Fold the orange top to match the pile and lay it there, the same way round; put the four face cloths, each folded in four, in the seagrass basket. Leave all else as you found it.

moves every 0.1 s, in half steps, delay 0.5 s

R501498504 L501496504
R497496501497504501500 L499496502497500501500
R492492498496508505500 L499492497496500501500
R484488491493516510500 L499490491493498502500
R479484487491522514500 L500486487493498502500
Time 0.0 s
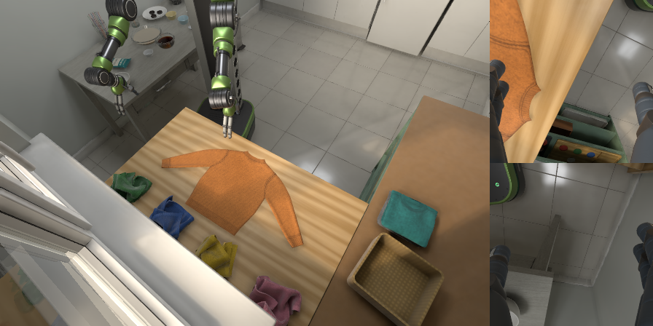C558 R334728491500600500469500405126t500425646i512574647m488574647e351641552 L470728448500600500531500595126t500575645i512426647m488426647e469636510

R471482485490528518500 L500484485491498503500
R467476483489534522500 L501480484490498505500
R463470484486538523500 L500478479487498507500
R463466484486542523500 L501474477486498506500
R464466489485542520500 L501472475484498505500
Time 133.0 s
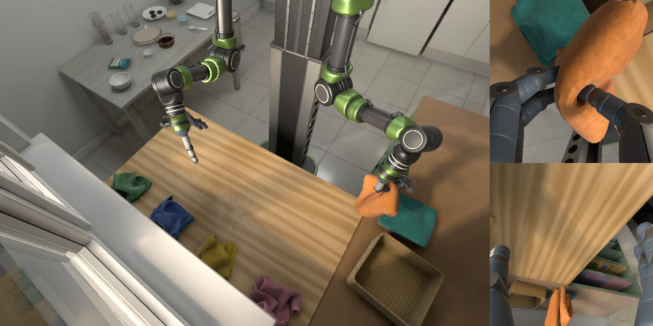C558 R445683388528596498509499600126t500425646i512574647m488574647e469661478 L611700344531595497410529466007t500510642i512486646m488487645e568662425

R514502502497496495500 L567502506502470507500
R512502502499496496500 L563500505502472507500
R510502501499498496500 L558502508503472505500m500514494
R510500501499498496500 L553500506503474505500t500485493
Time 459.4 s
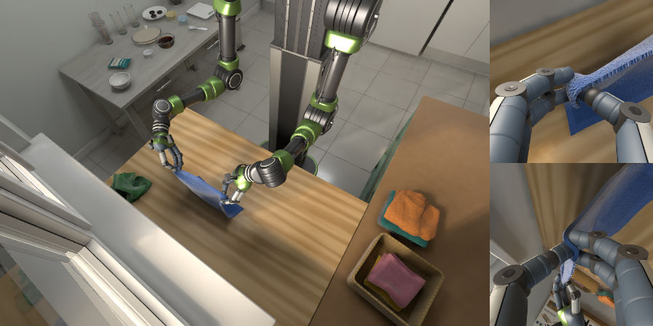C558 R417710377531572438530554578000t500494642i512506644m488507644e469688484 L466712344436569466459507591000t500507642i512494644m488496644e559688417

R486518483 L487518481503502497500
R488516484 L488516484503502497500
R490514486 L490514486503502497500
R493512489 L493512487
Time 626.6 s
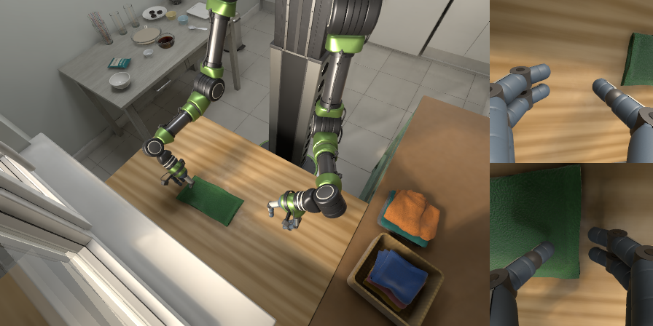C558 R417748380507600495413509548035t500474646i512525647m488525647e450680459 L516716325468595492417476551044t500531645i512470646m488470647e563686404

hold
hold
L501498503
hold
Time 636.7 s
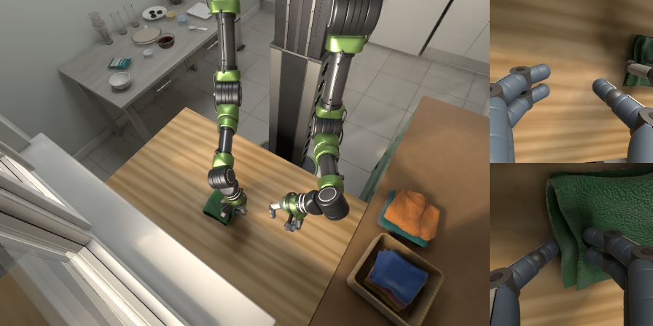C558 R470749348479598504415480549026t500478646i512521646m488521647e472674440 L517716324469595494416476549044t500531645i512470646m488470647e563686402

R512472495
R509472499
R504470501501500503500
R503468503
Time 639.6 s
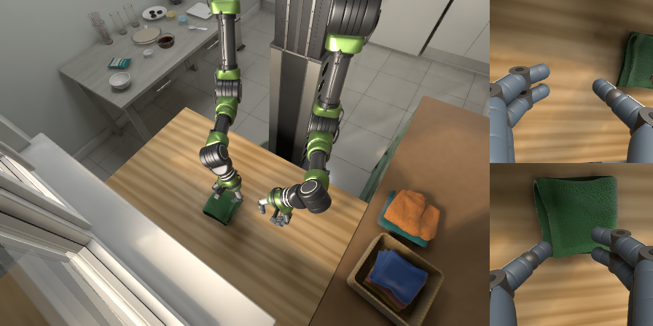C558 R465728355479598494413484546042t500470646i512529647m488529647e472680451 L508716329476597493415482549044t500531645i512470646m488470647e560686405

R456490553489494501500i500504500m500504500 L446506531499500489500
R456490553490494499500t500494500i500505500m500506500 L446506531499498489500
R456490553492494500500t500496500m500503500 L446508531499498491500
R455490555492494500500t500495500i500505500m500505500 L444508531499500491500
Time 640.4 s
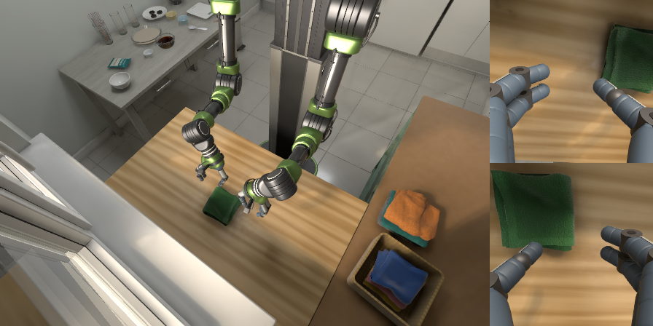C558 R450724372480596478409491540062t500460646i512539647m488539647e470687471 L491719338488599492413493548045t500532645i512470646m488470647e555686407

R459492556491496501500i500504500m500504500 L442510532499500491500
R459492556491494501500t500495500i500505500m500505500 L441512534499500491500
R459492556491494501500i500504500m500504500 L442512532499498491500
R461494559492494500500t500495500i500505500m500505500 L442514532499500491500
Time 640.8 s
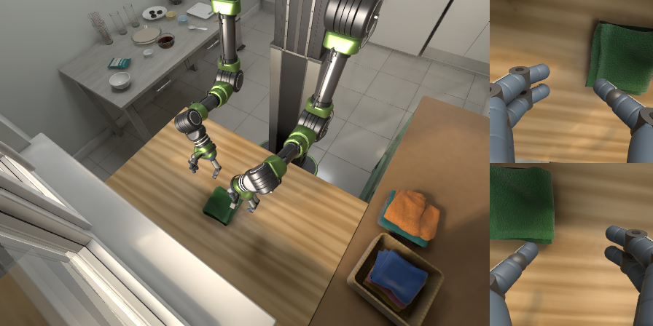C558 R443722380481594472408493537071t500455646i512544647m488544647e471688479 L482721343493599491412498548045t500532645i512470646m488470647e552686407

R461494559490494499500t500496500i500504500m500504500 L444514533499500491500
R462496561490494499500t500495500i500505500m500505500 L446516531499500491500
R462494561489494501500t500496500i500505500m500505500 L448518532499500489500
R462496561491496501500t500496500i500505500m500505500 L451518529499498489500
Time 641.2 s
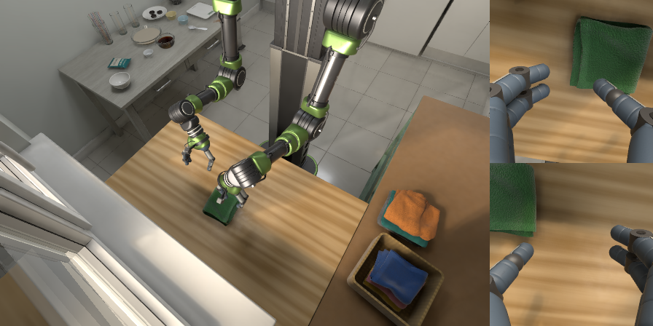C558 R436721389482592466407494535081t500450646i512549647m488549647e473689486 L472723349499600491412504548045t500532645i512470646m488470647e547685407

R464496560491496501500t500496500i500505500m500505500 L452518527499500491500t500499500i500501500m500501500
R465496558492496500500t500496500 L457520524499500491500
R468496555492494500500t500496500i500504500m500504500 L459524523499500491500
R472496550494496500500 L464526522500500492500
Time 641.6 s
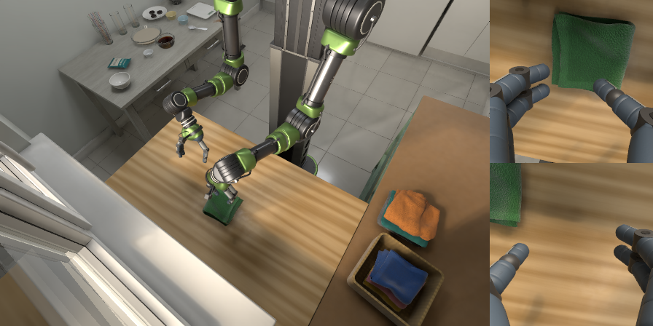C558 R429720399484590460405497532091t500445646i512554647m488554647e475689491 L462725354505599490413509548045t500532645i512470646m488470647e541683406

R475498545493496502500t500497500i500503500m500503500 L466528521500500494500
R479498540 L471534520500500494500
R482500536496496501500t500498500i500502500m500502500 L473540519499498496500
R486500531 L478546516499500496500
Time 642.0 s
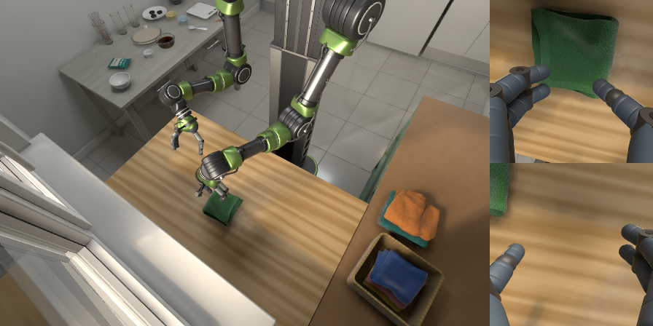C558 R423720409485588455404499530101t500440646i512559647m488559647e479689494 L455729358511599489413515547044t500531645i512470646m488470647e535681405

R490500526496498501500t500496500i500504500m500504500 L481546513499500496500
L484546510499500496500
R498498508t500495500i500505500m500505500 L489542507
R499498502500500500500 L494538505
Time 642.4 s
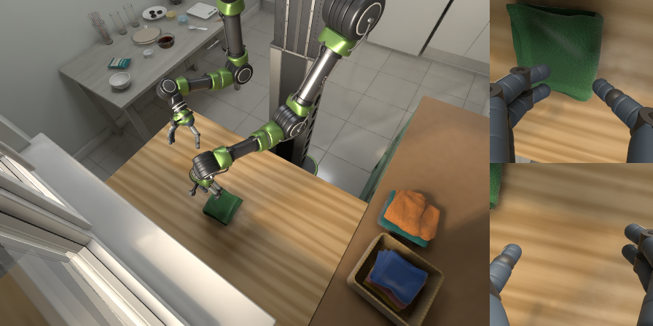C558 R418719416485586451404499527107t500437646i512562647m488562647e481689494 L449734361516598490414519547043t500531645i512470646m488471647e529678405

Rt500495500i500505500m500505500 L501534503500500500500
L502530501
Rt500495500i500504500m500504500 L504526499
Ri500503500m500503500 L504522499
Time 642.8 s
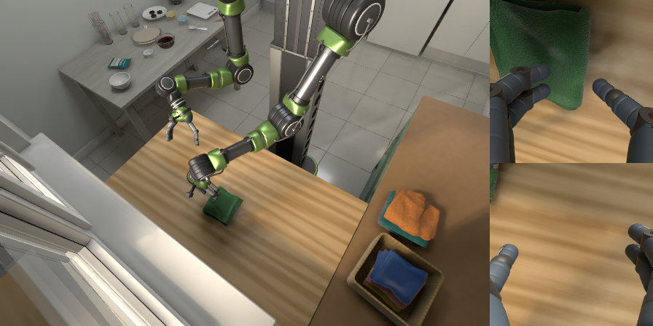C558 R416720420486585449403500526115t500433646i512566647m488566647e481689494 L445742364519598489414522547043t500531645i512470646m488471647e525676404

L504520499
hold
hold
Lm500499500
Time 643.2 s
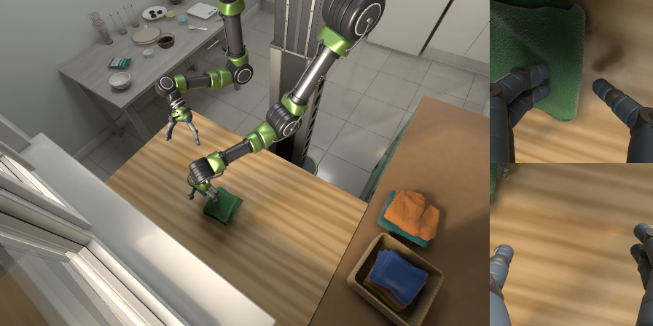C558 R416719420486585449403500526126t500428646i512571647m488571647e481689494 L445748364519597489414522547043t500531645i512470646m488471647e524675404

hold
Li500499500
hold
hold
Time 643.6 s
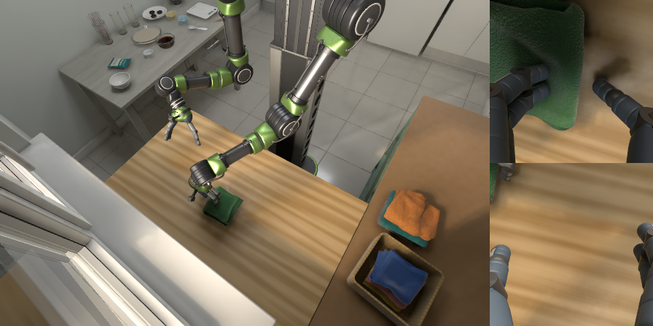C558 R416719420486585449403500526126t500425646i512574647m488574647e481689494 L445751364519598489414522547043t500531645i512471646m488471647e523675403

Lm500499499
R504498499 L504500499
hold
Lm500499500
L503500499
Lm500499501
Li500499501
hold
L504500501499500497500t500498500i500501500m500501500
L506502500497500495500t500491498i500507499m500506499
L508502500t500486496i500511497m500511498
L509502499499500496500t500479493i500517496m500516496
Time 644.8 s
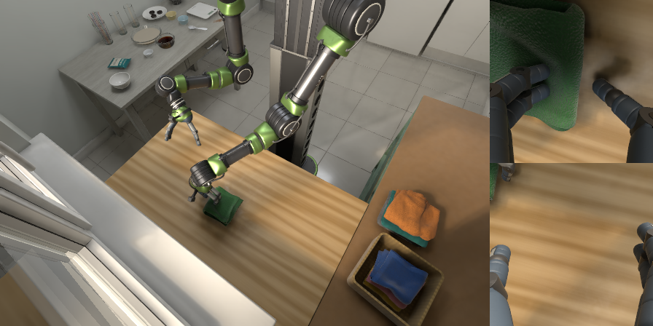C558 R416719420486585449403500526126t500425646i512574647m488574647e481689494 L445751363519598489414522547044t500531645i512470646m488470646e523675403

L509502499499500497500t500485496m500513497
L509502499499500497500t500506503i500497501m500497501
L509502499499500497500t500501503i500502501m500502501
L509502499499500497500t500492498i500508499m500507499
L509502499497500497500t500482493i500514496m500514496
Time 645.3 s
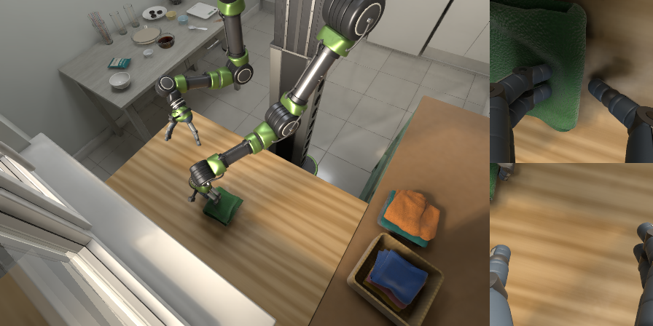C558 R416719420486585449403500526126t500425646i512574647m488574647e481689494 L446752363521597488415524546032t500524644i512474646m488474646e522674403

L509502499497500497500t500484493i500514496m500514496
L509502499497500495500t500486494i500514495m500513496
L509502499497500495500i500513496
R502498501 L507502498496500492500
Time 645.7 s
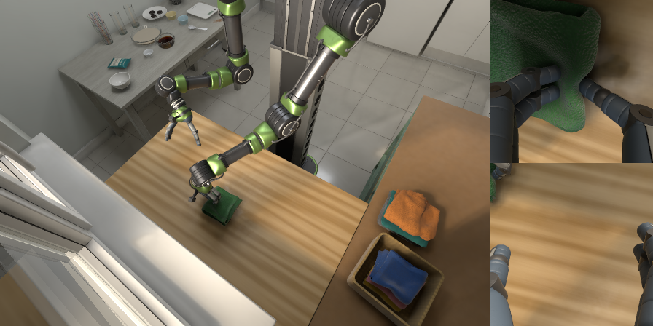C558 R416719420486585449403500526126t500425646i512574647m488574647e481689494 L447752363523597487415526546020t500518643i512481645m488481645e522674403

L507502498495500490500t500486494i500512496m500511496
L507502498492500485500
L507502498490500480500m500512496
L506504500487500475500i500513496
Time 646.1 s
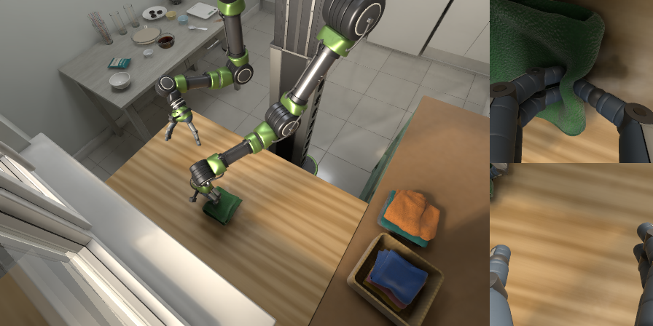C558 R416719420486585449403500526126t500425646i512574647m488574647e481689494 L448752362525596486416529546007t500510641i512486644m488487644e522674403

L506504500484500470500
L504502499486500472500t500486494i500513495
Li500514495m500513495
L504500501
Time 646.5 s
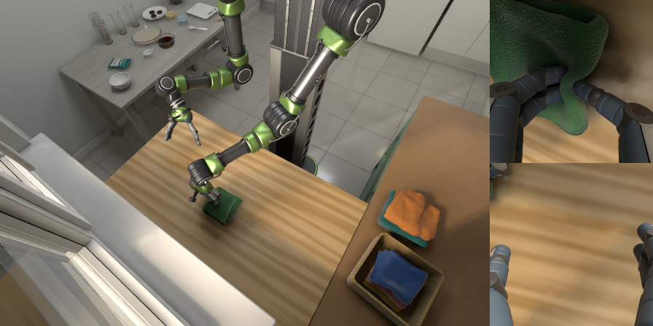C558 R416719420486585449403500526126t500425646i512574647m488574647e481689494 L449752362530594483418535545006t500510642i512487645m488487644e520673403

hold
Lt500486493i500514494
hold
hold
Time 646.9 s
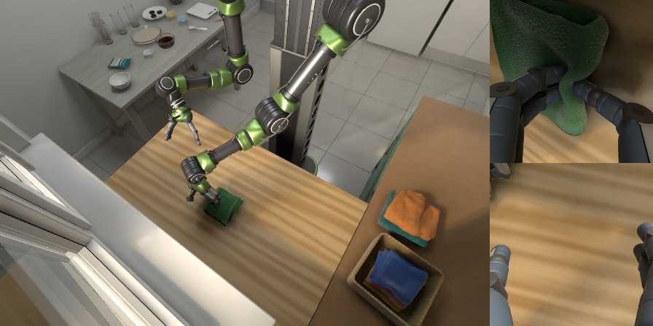C558 R416719420486585449403500526126t500425646i512574647m488574647e481689494 L449752361544586476424550541006t500510642i512486645m488487645e512668402

hold
L503492499501500503500
L504482499500502506500
L505472497503502509500
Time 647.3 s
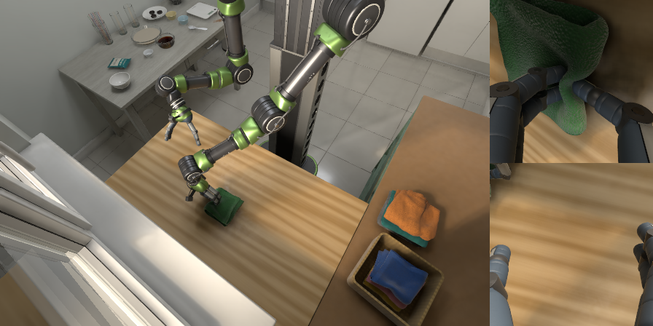C558 R416719420486585449403500526126t500425646i512574647m488574647e481689494 L450752361547584475426554540005t500509642i512486646m488487645e510666402

L509466499503502511500
L509458497504502514500
L511454497505502516500
L514448494507502519500
L517446493506502521500
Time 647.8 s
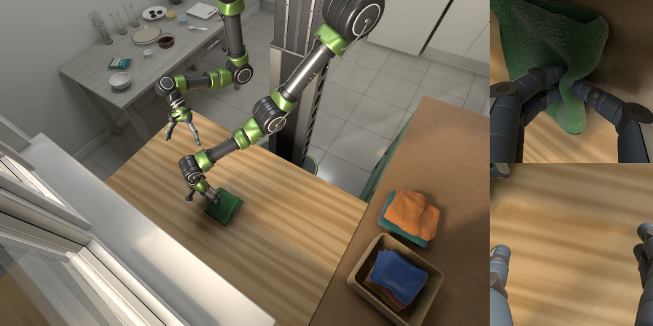C558 R416719420486585449403500526126t500425646i512574647m488574647e481689494 L450751361546585475425552541005t500509642i512487645m488487645e511667403

L521442492508502521500t500485493m500513495
L524440489507502523500
L529438486507500523500
L532438485506496521500m500513495
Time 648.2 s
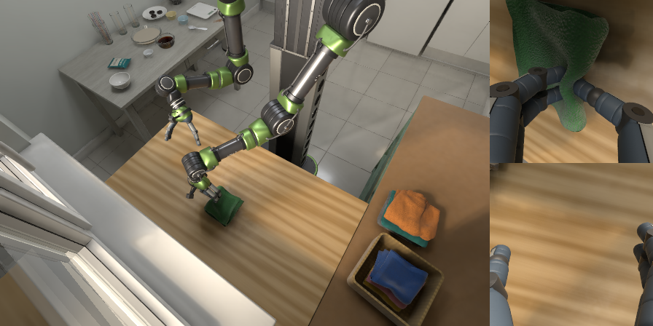C558 R416719420486585449403500526126t500425646i512574647m488574647e481689494 L451744361538589476422545543005t500509642i512487645m488487645e519673405

L538438480505492518500
L543438476503488516500
L553440473504486514500i500513495
L560442471502486513500
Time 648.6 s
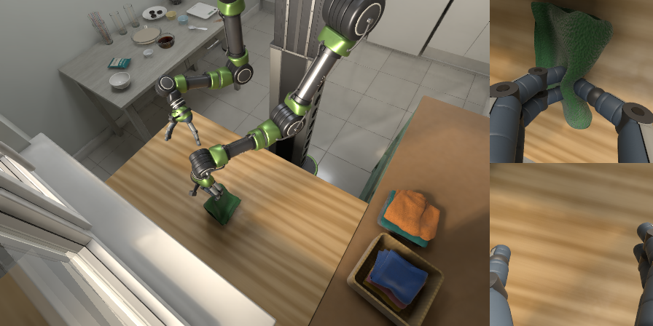C558 R416719420486585449403500526126t500425646i512574647m488574647e481689494 L453735359526594480417532546005t500510643i512487645m488488645e527678406

L567444467502486513500i500513495
L570446463502486513500
L573450462502486513500
L575452463504486514500
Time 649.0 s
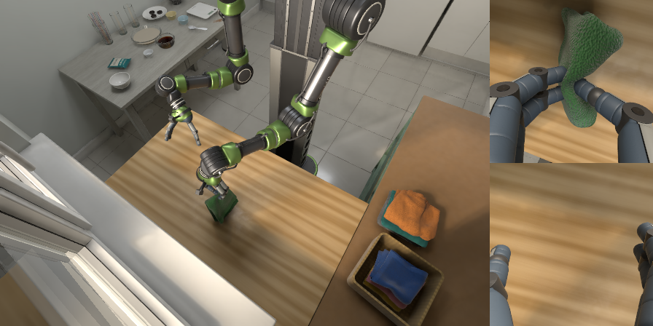C558 R416719420486585449403500526126t500425646i512574647m488574647e481689494 L459725356516597484412522543005t500510643i512488645m488488645e535681406

L576458465502486513500
L576462465502484513500
L573468466501484509500
L571472468502482507500
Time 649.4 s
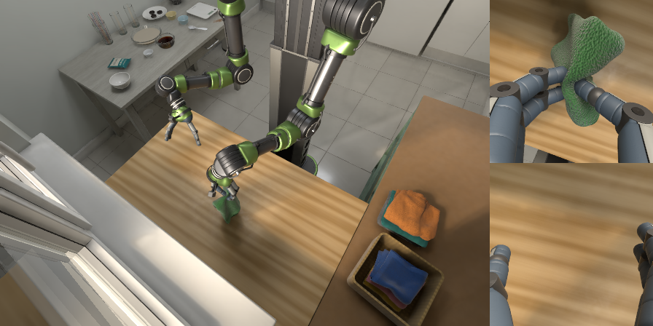C558 R416719420486585449403500526126t500425646i512574647m488574647e481689494 L470716350509599486408514536005t500510643i512488645m488488645e542683407

L570474470502480501500
L572476470503480499500
L572476470501480498500m500513495
L574478471503480499500
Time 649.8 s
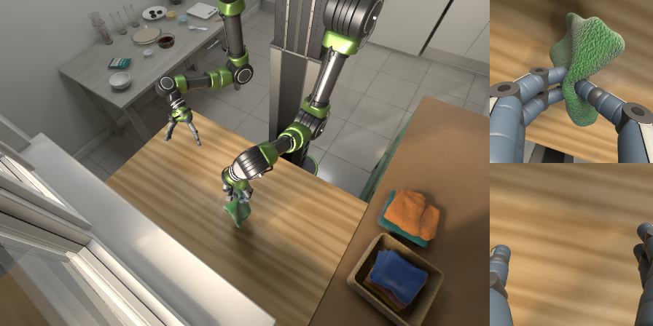C558 R416719420486585449403500526126t500425646i512574647m488574647e481689494 L482709344502599488404506528005t500510643i512489645m488488645e548685407

L577478470501478498500t500484492i500513495
L579480470503478497500
L579480468501478496500
L579480468501480496500t500483492
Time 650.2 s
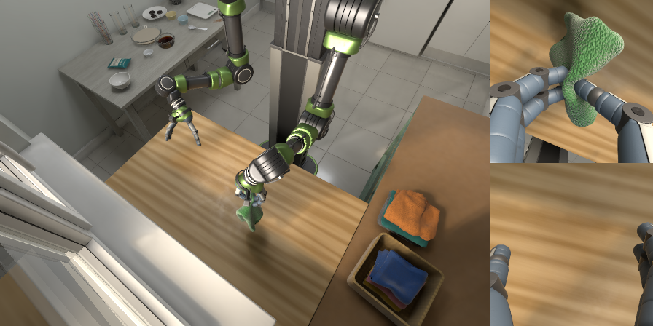C558 R416719420486585449403500526126t500425646i512574647m488574647e481689494 L493705338502599490402504518005t500510643i512489645m488488645e552686407

L579482468501480496500
L574484471501480496500
L554488481
L530492491501492498500
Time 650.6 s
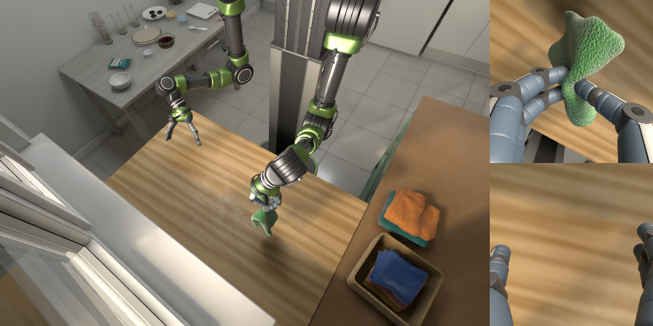C558 R416719420486585449403500526126t500425646i512574647m488574647e481689494 L506702333504600491400505506004t500510643i512489645m488488645e555686406

Lm500514494
hold
hold
hold
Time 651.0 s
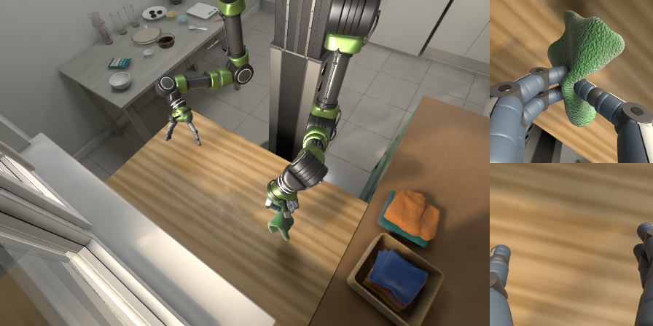C558 R416719420486585449403500526126t500425646i512574647m488574647e481689494 L519699328507600493400507495004t500510643i512489645m488488645e557685403

hold
hold
L499498504
hold
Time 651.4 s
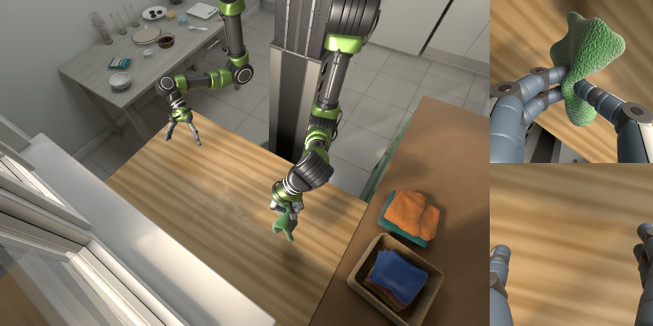C558 R416719420486585449403500526126t500425646i512574647m488574647e481689494 L521698327508599493401507493004t500510643i512489645m488488645e558685403

hold
hold
hold
L528494492500492500500
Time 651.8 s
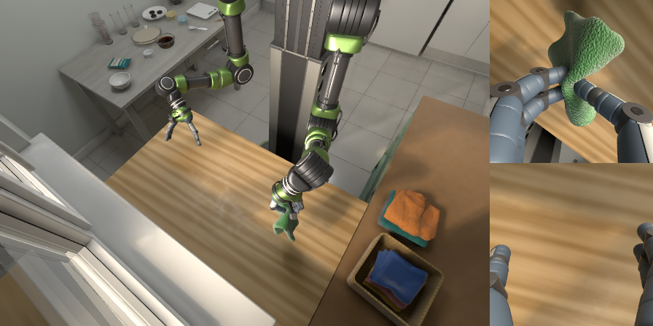C558 R416719420486585449403500526126t500425646i512574647m488574647e481689494 L521698327508599493401507493004t500510643i512489645m488488645e558685403

L552490481500486500500
L574488471503480499500
L581488469503480499500
L583488469503480497500
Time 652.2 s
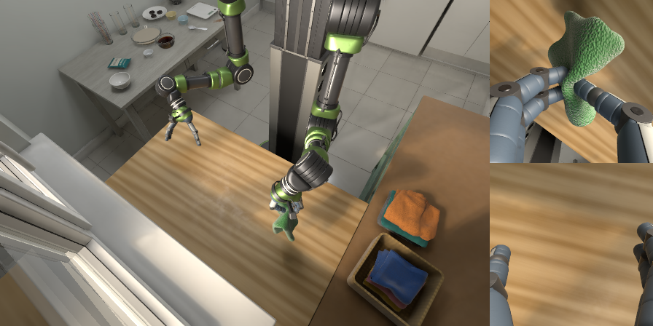C558 R416719420486585449403500526126t500425646i512574647m488574647e481689494 L521698327508599493401507493004t500510643i512489645m488488645e558685403

L582488471501480498500
L580490471501478496500
L580492473501478496500
L580492473501480496500
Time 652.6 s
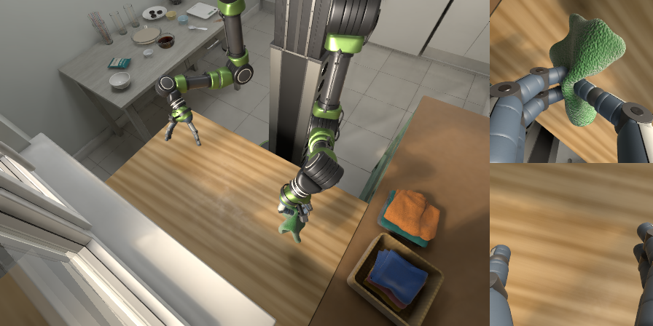C558 R416719420486585449403500526126t500425646i512574647m488574647e481689494 L529697324508600495401508485004t500510643i512489645m488488645e559685401

L580494473501480496500
L580494473503482499500
L580494473503482497500
L580494473503484497500
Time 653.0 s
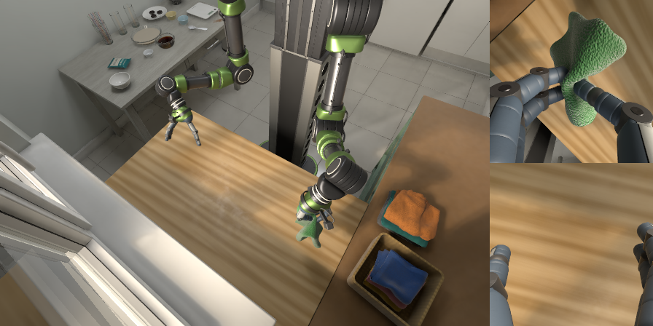C558 R416719420486585449403500526126t500425646i512574647m488574647e481689494 L542696318510599497404509474004t500510643i512489645m488488645e562684398

L578494472503484497500
L580496473503484497500
L580494473503484497500
L580496473503484497500
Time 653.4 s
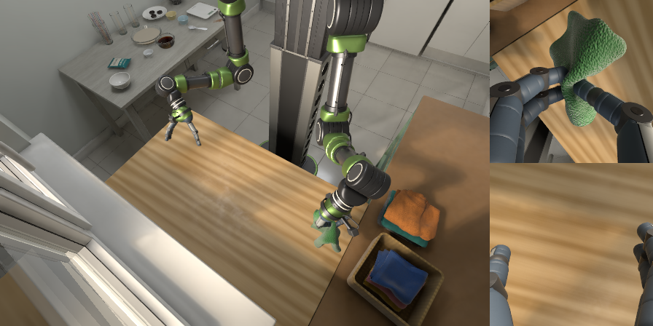C558 R416719420486585449403500526126t500425646i512574647m488574647e481689494 L555695314512599500407511464004t500510643i512489645m488488645e566683394

L580496473503484497500
L579496475503484497500
L579496475503484497500
L579496475503484497500
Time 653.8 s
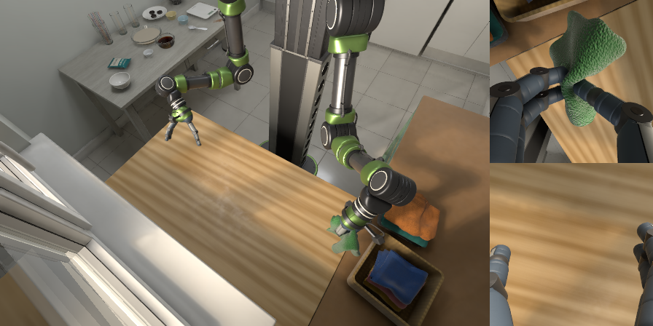C558 R416719420486585449403500526126t500425646i512574647m488574647e481689494 L569694308513599503411513456004t500509643i512489645m488488645e570681389

L580496473503484497500
L580496473503484497500
L579496475503484497500
L577496476503484497500
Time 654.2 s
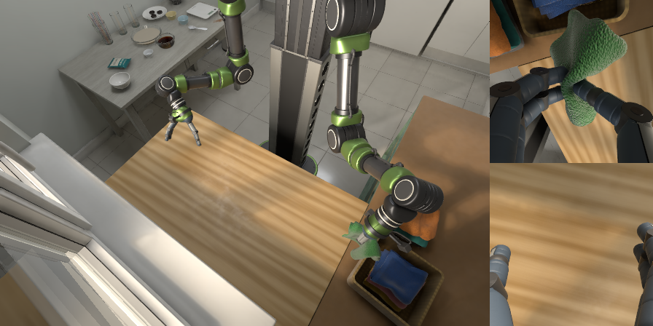C558 R417719420486585449403500526126t500425646i512574647m488574647e481689494 L582694304514599506416515448004t500509643i512489645m488488645e574678384

L574496477503484497500
L569496480501484498500
L565496481501486498500
L558496483501488498500
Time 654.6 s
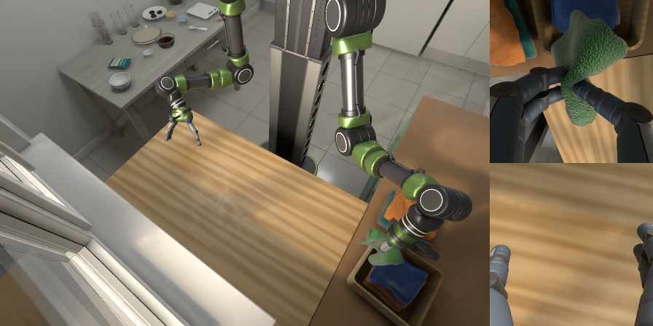C558 R417719420486585449403500526126t500425646i512574647m488574647e481689494 L595694299515598510421518441004t500509643i512489645m488488645e580674379

L553496483503490497500
L546496487503490499500
L542496488501492498500
L534496492501492498500
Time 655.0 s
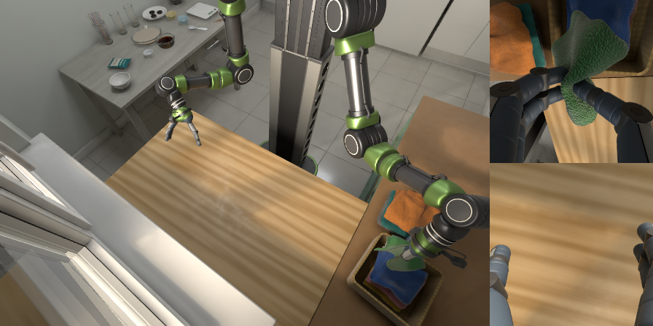C558 R417719420486585449403500526126t500425646i512574647m488574647e481689494 L608694294515598513427520434004t500509643i512489645m488488645e585670374

L529498494
L520498498
hold
hold
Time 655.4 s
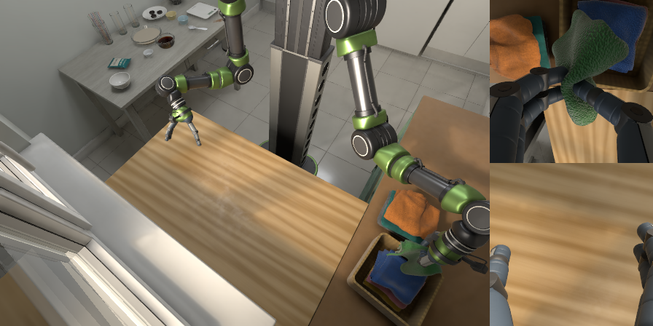C558 R417719420486585449403500526126t500425646i512574647m488574647e481689494 L617694291515598516431521430004t500509643i512489645m488488645e590666370

hold
hold
hold
hold
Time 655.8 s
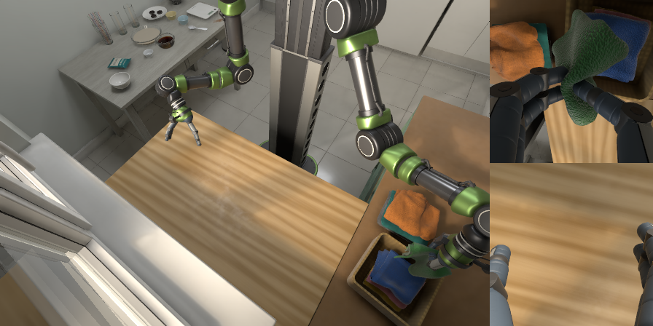C558 R417719420486585449403500526126t500425646i512574647m488574647e481689494 L621694290515597517433522429004t500509643i512489645m488488645e592663369

L497496503
hold
hold
hold
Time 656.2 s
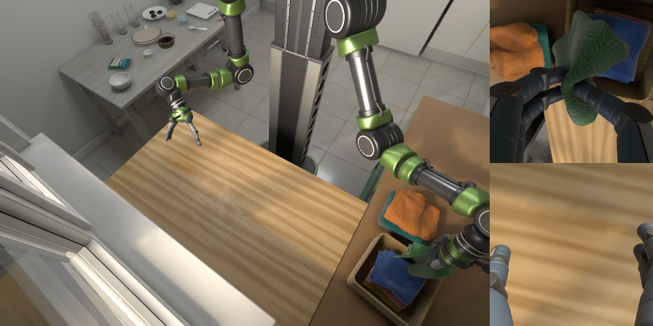C558 R417719420486585449403500526126t500425646i512574647m488574647e481689494 L621694290515597516433522429004t500509643i512489645m488488645e592663368

hold
hold
L499496504500498500500
hold
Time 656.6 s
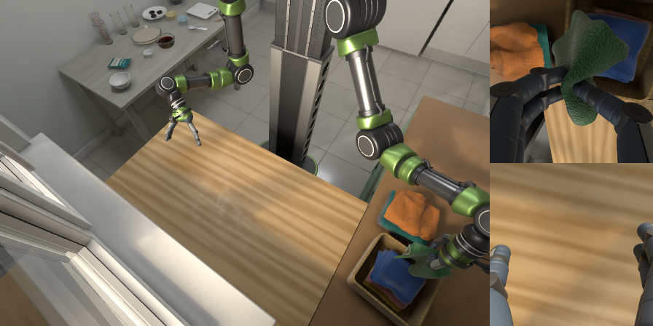C558 R417719420486585449403500526126t500425646i512574647m488574647e481689494 L621693290515597516433522429004t500509643i512489645m488488645e592663369

hold
L503502505501500498500
L504508508
L508516513503500497500
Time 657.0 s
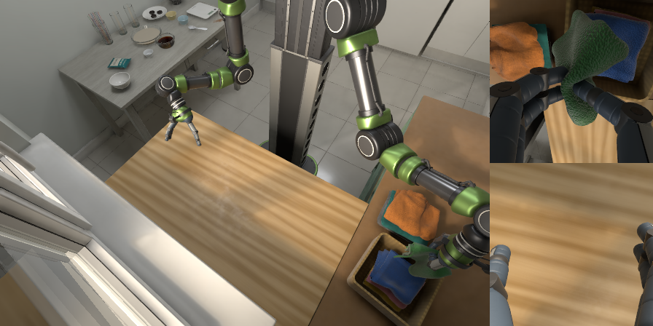C558 R417719420486585449403500526126t500425646i512574647m488574647e481689494 L621693290515597516433522429004t500509643i512489645m488488645e592663369

L510520516504498495500
L513524519506498494500
L513526519506498494500i500514494
L513526519506500494500
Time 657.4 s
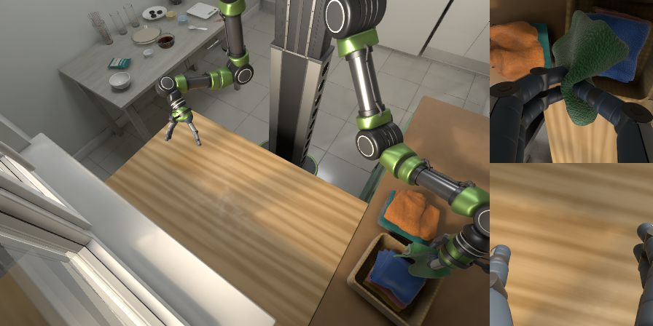C558 R417719420486585449403500526126t500425646i512574647m488574647e481689494 L621694290515597517434523429004t500509643i512489645m488488645e592663369

L511528518506500494500
L511528518506500494500
L511528518506498495500
L512528516506498495500
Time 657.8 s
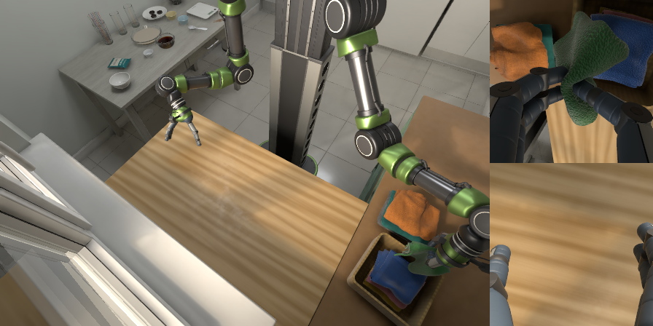C558 R417719420486585449403500526126t500425646i512574647m488574647e481689494 L623697292518596519435526429004t500509643i512489645m488488645e592665370

L510526514504500495500
L508524513504500495500
L507518511504500495500
L502514507
